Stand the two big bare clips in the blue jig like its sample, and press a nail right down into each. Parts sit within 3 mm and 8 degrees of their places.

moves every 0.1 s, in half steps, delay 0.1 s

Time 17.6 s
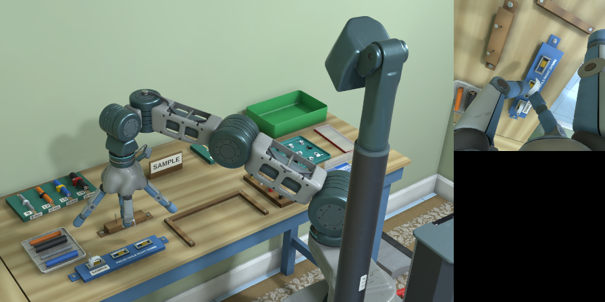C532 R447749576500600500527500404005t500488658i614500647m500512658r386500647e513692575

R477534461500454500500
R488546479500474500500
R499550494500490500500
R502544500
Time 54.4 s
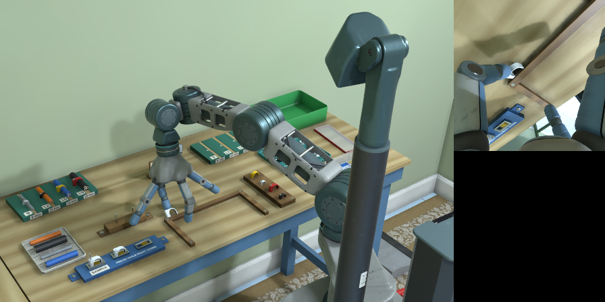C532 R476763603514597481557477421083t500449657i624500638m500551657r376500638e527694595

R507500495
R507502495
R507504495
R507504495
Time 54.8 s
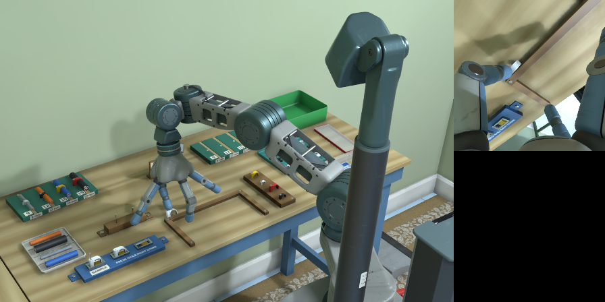C532 R477762602513597481557477421081t500451657i624500638m500551657r376500638e528693594

R507506495t500499500
R505506495
R504506499
Rt500498500
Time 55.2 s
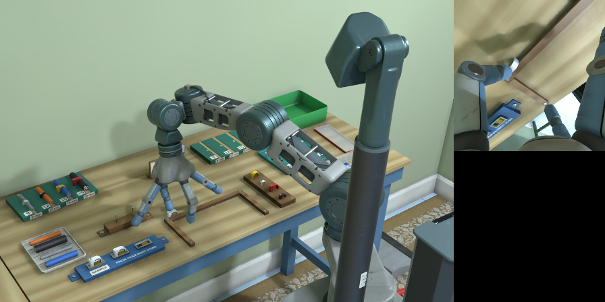C532 R477762601513597481557477421082t500450657i624500638m500551657r376500638e529693594

hold
Rt500498501
hold
R502502500
R502500502t500498501
R505496505
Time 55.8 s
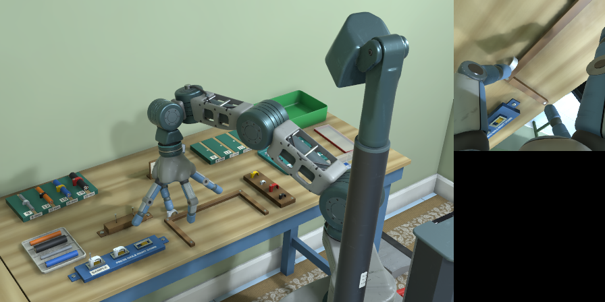C532 R478761601514597481557477421083t500449658i624500638m500551657r376500638e529692593

R508492510t500499500
R517494517t500500499
R525502521t500501499
R529512522
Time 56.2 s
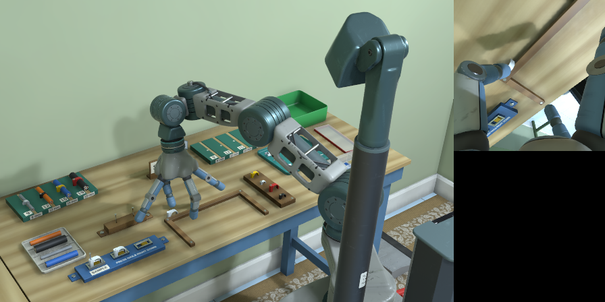C532 R480760603514597481557476421084t500448658i624500638m500551657r376500638e530691594

R525520517
R514526511
R505528505
R500526500
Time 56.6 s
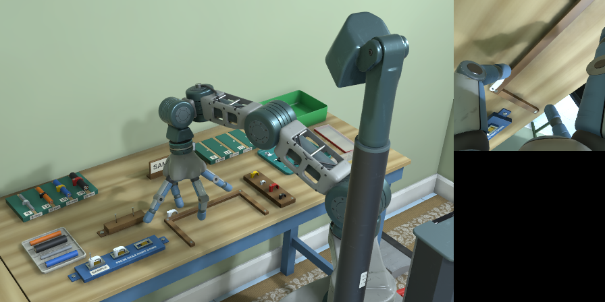C532 R484763605514597481557476421083t500448657i624500638m500551657r376500638e534694596

R500522498
R495514495
R489508494
R485504491
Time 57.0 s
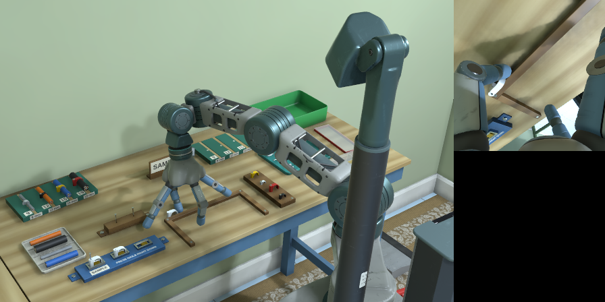C532 R483766605514597481556476421083t500449657i624500638m500551657r376500638e534698596

R485504491
R486504489
R486504489t500499501
R487504492
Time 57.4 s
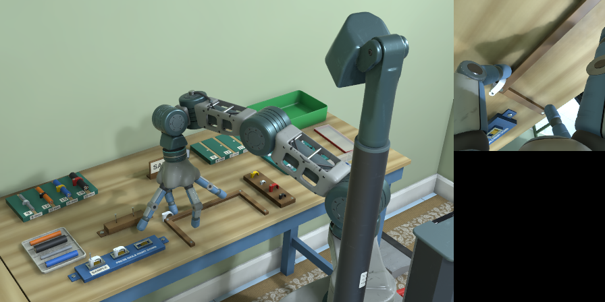C532 R480766602514597481557476421083t500449657i624500638m500551657r376500638e532698595

R487506492
R485506491
R485506491t500498500
R487506492
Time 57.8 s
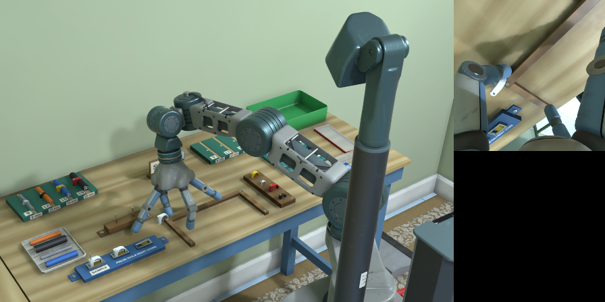C532 R477766600514597481556477421083t500449658i624500638m500551657r376500638e529697594

R489504492
R498500500
R506492509
R508476512
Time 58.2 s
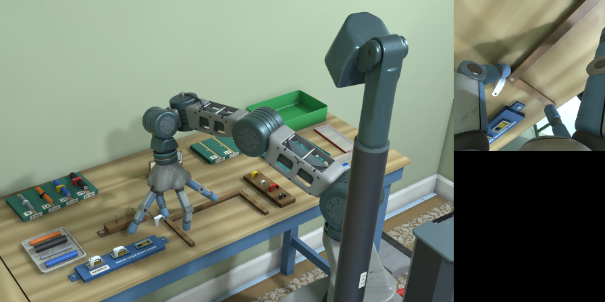C532 R475766599514597481556476421084t500448658i624500638m500551657r376500638e527697593

R502466509t500501500
R501478504
hold
hold
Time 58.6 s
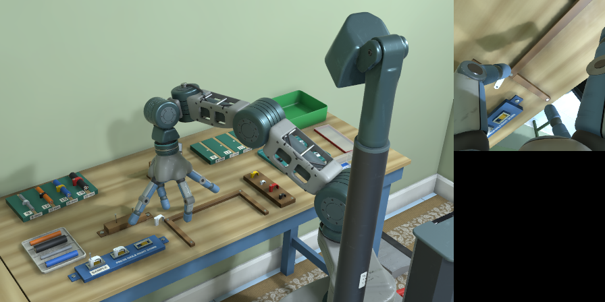C532 R476760600514597481557476421084t500448658i624500638m500551657r376500638e527691593

R502502502
hold
R500504502t500506500m500494500
R491504504504500503500t500512500m500488500
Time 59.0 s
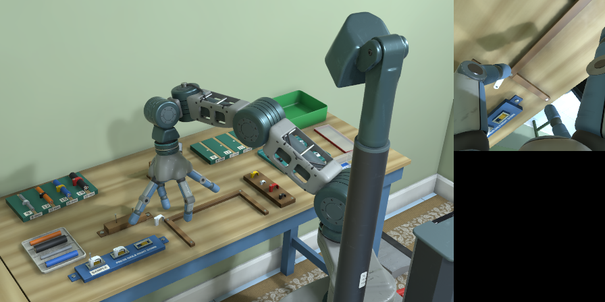C532 R476760600514597481557476421083t500449658i624500638m500551657r376500638e527691593

R483504505507500507500t500512500m500488500
R479504504507500507500t500513500m500488500
R479502504507500507500t500513500m500488500
R477502504506500509500t500513500m500488500
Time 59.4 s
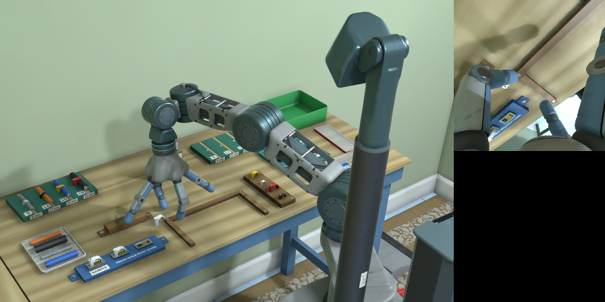C532 R472760601510598485557482420054t500464658i624500638m500537657r376500638e527693592

R479502504508500510500t500513500m500488500
R479504504508500510500t500506500m500489500
R477504504506500509500t500505499m500495500
R479504504507502507500t500502500m500498500
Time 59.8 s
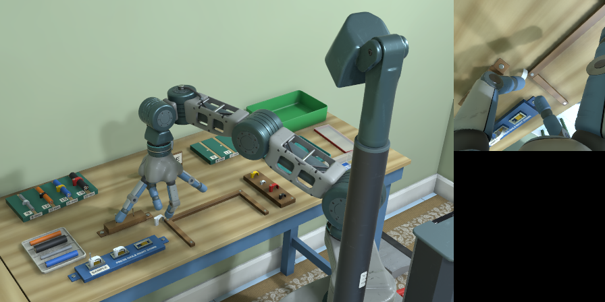C532 R466760601503600491558491419027t500477658i624500638m500523658r376500638e527698591

R479504504507502507500t500507498i499500501m500493497r502500502
R481502505507500507500t500501500i499500500m500499500r500500501
R485502503507500507500t500505497i498500501m500491496r502500502
R491502502t500498501i501500499m500501501r499500499
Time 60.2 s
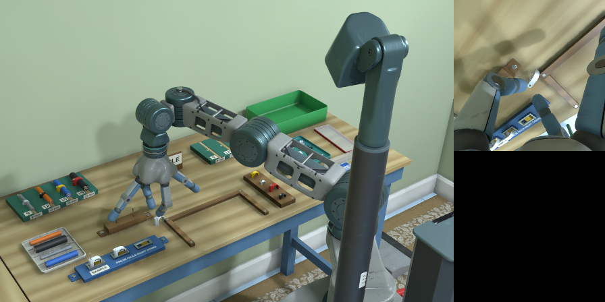C532 R462760602498600496558498419019t500482657i623500639m500519656r377500639e526702591

R498504502502500502500i501500499
hold
hold
R506506503500490500500
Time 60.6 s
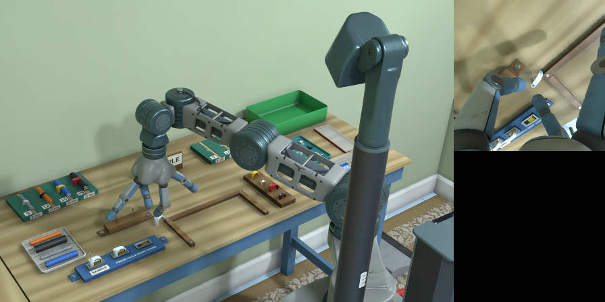C532 R461760602496600498558500419020t500480658i624500638m500520657r376500638e526704590

R508512503500482500500
R511514506500478500500
R511514504498478500500
R509520504498482500500e491514492
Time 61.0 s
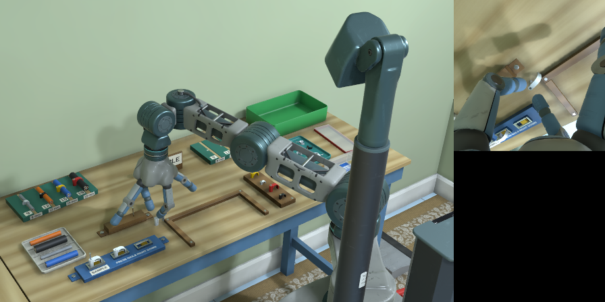C532 R462762603497600498568500427021t500480658i624500638m500520657r376500638e526706591

R508526503500486500500e496522489
R506528503500492500500e496524487
R502524500e492522486
R500518500e488516488
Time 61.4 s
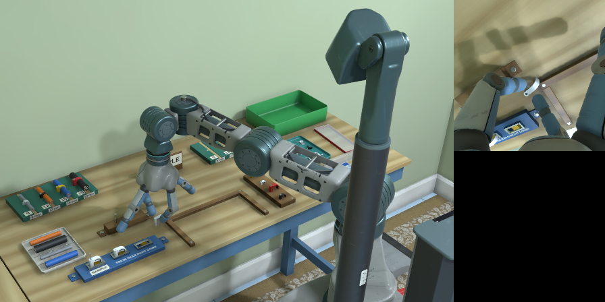C532 R463765603497600497574500433021t500480658i624500638m500520657r376500638e528709591

R502506502e479506494
R502502502e481502492
hold
hold
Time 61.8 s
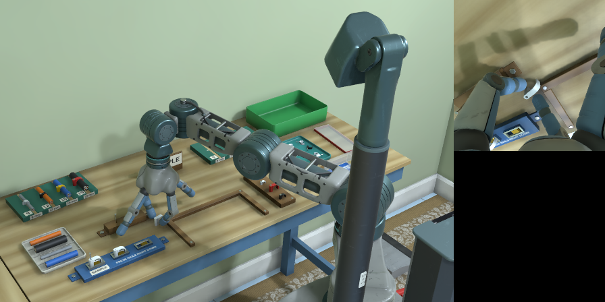C532 R463767603497600497574500433021t500480658i624500638m500520657r376500638e528711591

Rt500505500m500496501
hold
Rt500506500m500495500
Rt500506500m500494500
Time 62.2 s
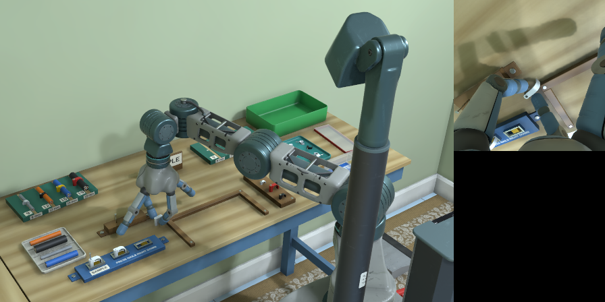C532 R463767603497600497574500433013t500485658i624500638m500517658r376500638e528711591

Rt500506500m500494500
Rt500506500m500494500
Rt500503498i500500501m500496497r501500500
Rt500504497i497500503m500493495r504500503
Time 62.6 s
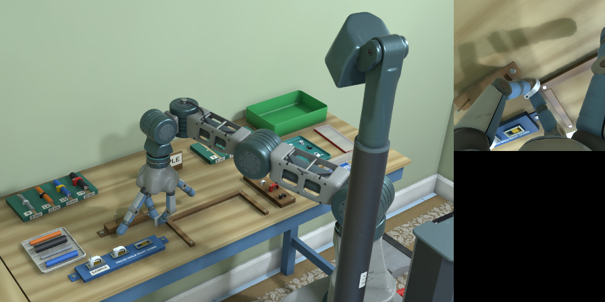C532 R463767603497600497574500433006t500489659i624500638m500514659r376500638e528711591

Ri494500505r507500506
Ri493500506r506500505
Ri493500505r506500505
Ri493500505r507500505
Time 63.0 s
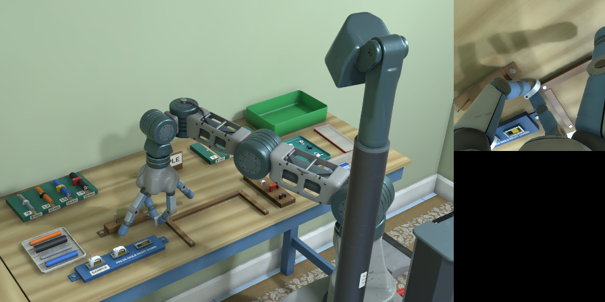C532 R463767603497600497574500433005t500489658i618500643m500513657r382500643e528711591

Ri493500505r507500505
R502500502i495500504r507500505
R502482502i495500503m500494497r506500504
R500462498i496500503
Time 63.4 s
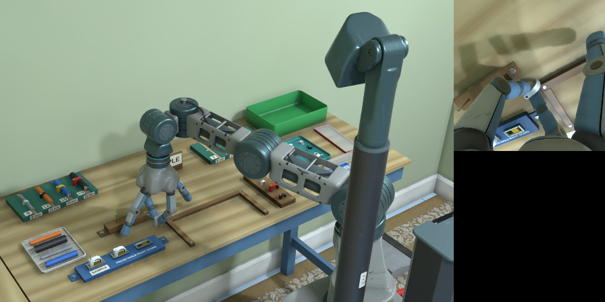C532 R463767603497600497574500433005t500489658i611500648m500513657r390500649e528711591

R494452479500504500500
R488452455500512500500
R480470431500516500500
R478490421500518500500
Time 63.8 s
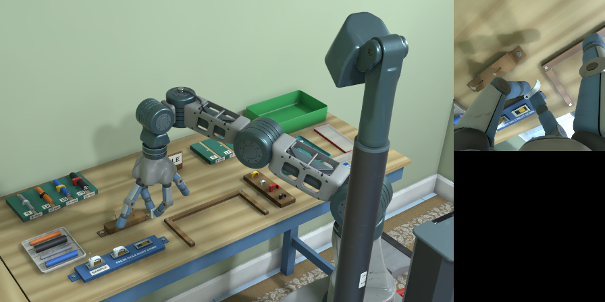C532 R461756596497600497570500429005t500489658i608500651m500513657r393500651e528701588

R479504425500518500500
R483508436498516500500
R487516451498512500500
R490524466500508500500
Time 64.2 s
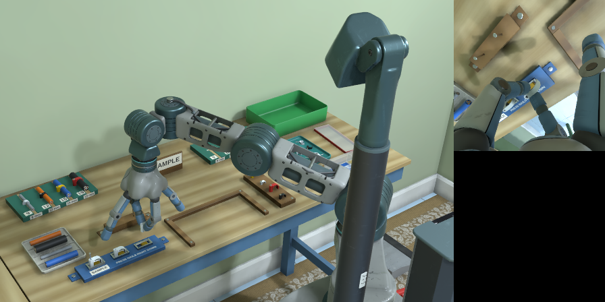C532 R456756580497600498561500421005t500489658i607500651m500513657r393500651e525700579

R497528483500504500500
R501526496
R502518502
hold
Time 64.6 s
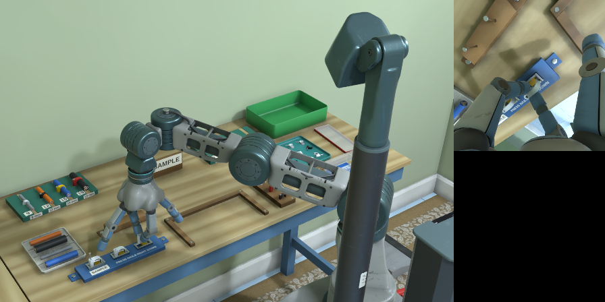C532 R455761577497600498558500419005t500489658i607500651m500513657r393500651e524705577

hold
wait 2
R502506502
R502510502
R502512502
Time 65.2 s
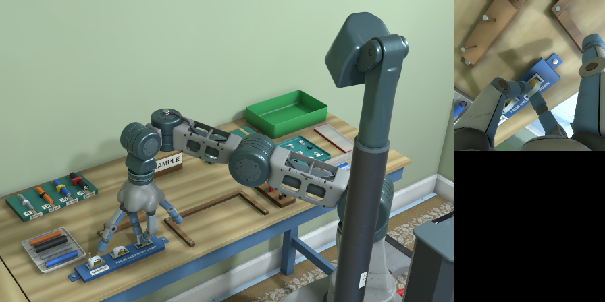C532 R455762576497600498559500419005t500489658i607500651m500513657r393500651e524706577

R502514500
R504514501
R504510503
hold
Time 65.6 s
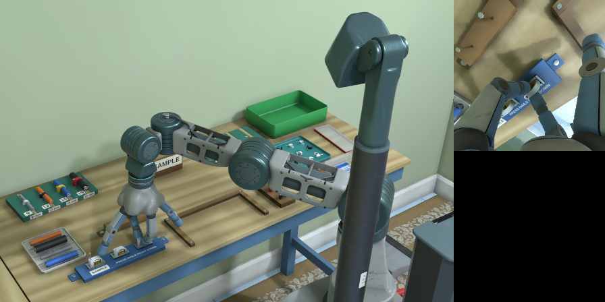C532 R455764576497600498559500419005t500489658i607500651m500513657r393500651e524708577

hold
Rt500502499m500497499
Rt500499500m500499500
Rt500498500m500502500
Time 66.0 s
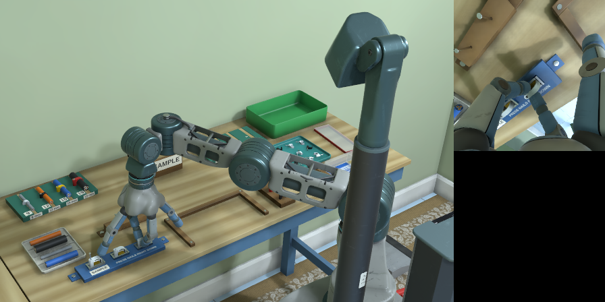C532 R455764576497600498559500419005t500489658i607500651m500513658r393500651e524709577

Rt500496500m500504500
Rt500493499i505500497m500506499r495500497
Rt500494500i510500493m500504500r489500493
Rt500497500i511500492m500501500r487500491
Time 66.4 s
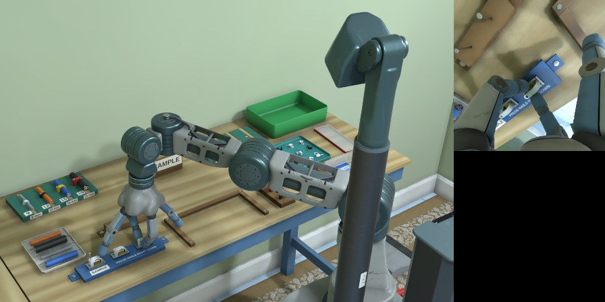C532 R455764576497600498559500419014t500484658i609500650m500517658r392500650e524709577

Ri510500492r489500491
Ri506500495r493500494
Ri505500495r496500496
hold
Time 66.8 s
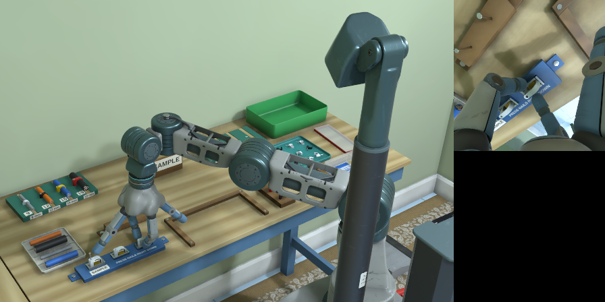C532 R455764576497600498559500419018t500481658i620500641m500518658r379500641e524709577

hold
R502476502i502500499r499500499
R499450504500504500500
R492438511500524500500
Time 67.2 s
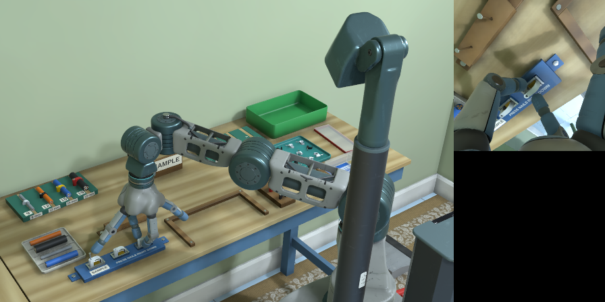C532 R455762576497600498559500419018t500481658i624500638m500518658r377500639e524707577

R484444521500544500500
R478466531500558498500
R476490532500564498500
R474502532500566498500
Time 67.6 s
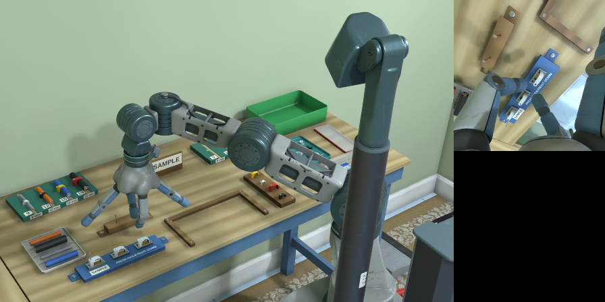C532 R452751580497600499533500406018t500481658i624500638m500518658r376500639e523695577

R473504534500568498500
R473502534500568498500
R473502534502568500500
R473502534502568500500
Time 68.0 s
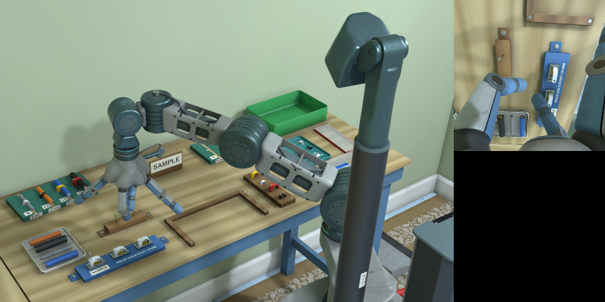C532 R446751587499600500483499402018t500481658i624500638m500518658r376500638e518694577

R473502534500566498500
R474504532500562498500
R476504528500556500500
R483512523500546500500
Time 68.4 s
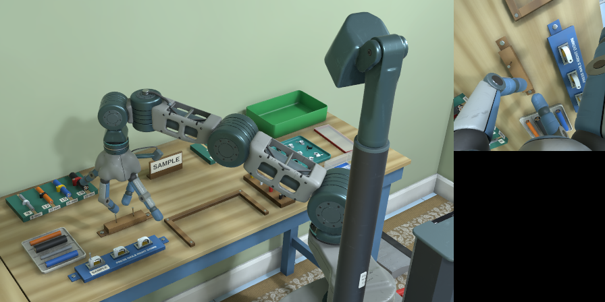C532 R441751593500600500442500419018t500481658i624500638m500518658r376500638e512693577

R486520520500536500500
R492526513500520500500
R497526506
R502518502
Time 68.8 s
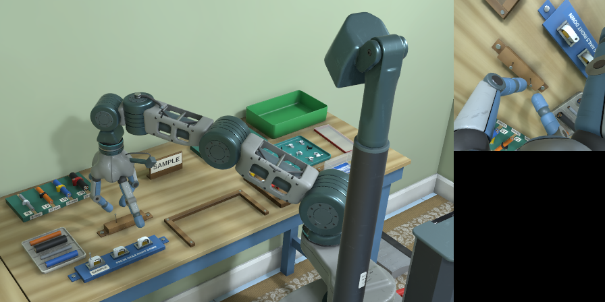C532 R437755597501600500419501442018t500481658i624500638m500518658r376500638e508695577

hold
hold
hold
R500510500
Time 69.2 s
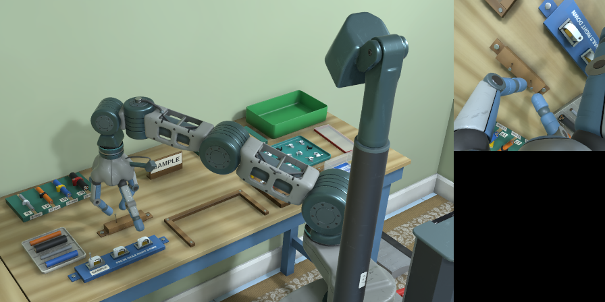C532 R437757597500600500419500442018t500481658i624500638m500518658r376500638e508698578

R499520496
R500524498
R502522500
hold
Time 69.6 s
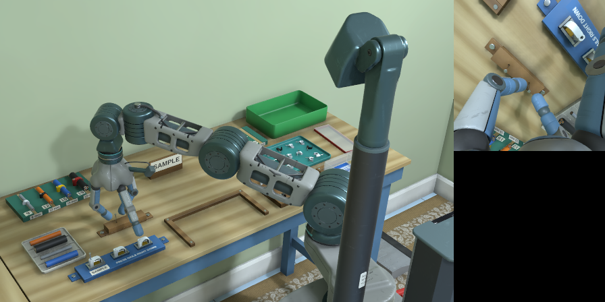C532 R437760597500600500419501442018t500481658i624500638m500518658r376500638e508702577

hold
hold
R502502502
Rt500505500m500495500
hold
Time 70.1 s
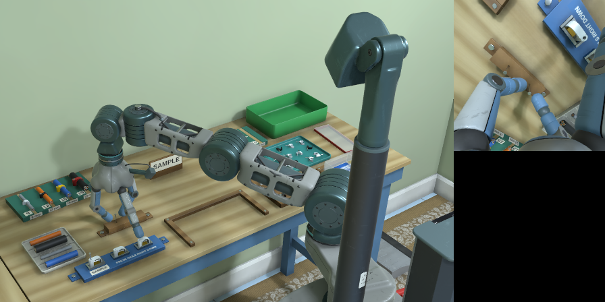C532 R437761597500600500419500442018t500481658i624500638m500518658r376500638e508703578

Rt500505500m500495500
Rt500505500m500495500
Rt500505500m500495500
Rt500506500m500494500
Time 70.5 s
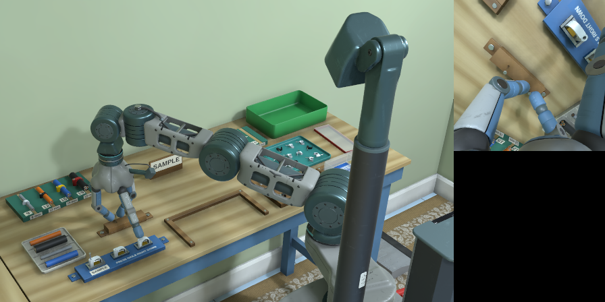C532 R437761597500600500419500442006t500487658i624500638m500513658r376500638e508703578

Rt500502499m500498499
Rt500503498i499500501m500494497r501500500
Rt500504497i495500504m500492495r504500504
Ri493500506r507500506
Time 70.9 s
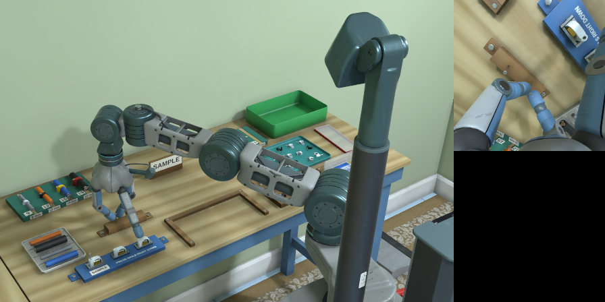C532 R437761597500600500419500442000t500491657i624500638m500509658r377500639e508703578

Rt500505498i493500506m500492496r507500505
R502498502i493500505r507500505
R502478502i493500505r507500505
R502456498i493500505r507500505
